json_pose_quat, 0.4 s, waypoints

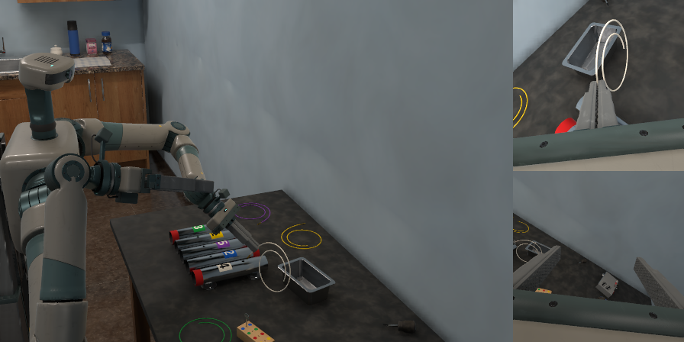R 393 -428 575, 92 25 -29, 35 -86 37, 128. L 642 20 128, 65 -39 -65, -59 -80 -11, 1. Base. Camera 270 -1503 1085, 22 89 -40, 97 -23 2
{"right": {"position": [0.393, -0.428, 0.575], "rotation": [0.037, 0.760, 0.260, 0.594], "gripper": 0.128}, "left": {"position": [0.642, 0.020, 0.128], "rotation": [0.084, 0.855, -0.304, 0.411], "gripper": 0.001}, "base": [0.000, 0.000, 0.000]}

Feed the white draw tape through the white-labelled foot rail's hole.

{"right": {"position": [0.393, -0.429, 0.575]}, "left": {"position": [0.643, 0.020, 0.127], "rotation": [0.089, 0.855, -0.305, 0.410], "gripper": 0.000}}
